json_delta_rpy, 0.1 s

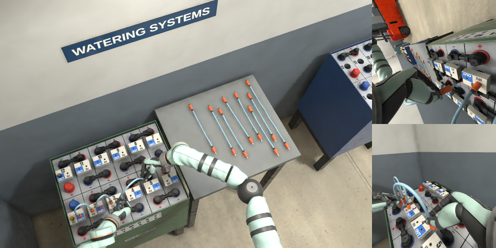R 587 74 997, -47 54 -70, 81 58 -9, 0, tips 12 32 105, 13 47 107, 6 38 53. L 528 190 995, 86 10 -49, 4 97 26, 0, tips 13 -33 105, 14 -49 107, 6 -38 52. Base. Camera 118 77 2394, 42 -15 -90, -30 -95 2

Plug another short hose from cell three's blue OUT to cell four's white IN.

{"right": {"position": {"x": -3.6, "y": 11.9, "z": -5.0}, "rotation": {"roll": 3.6, "pitch": 1.4, "yaw": -1.9}}, "left": {"position": {"x": 3.4, "y": -0.1, "z": -5.1}, "rotation": {"roll": -3.4, "pitch": -1.5, "yaw": 1.3}, "thumb": {"thumb_x": 1.0, "thumb_y": -3.5, "thumb_z": -4.5}, "index": {"index_x": 0.9, "index_y": 3.6, "index_z": -5.0}}}
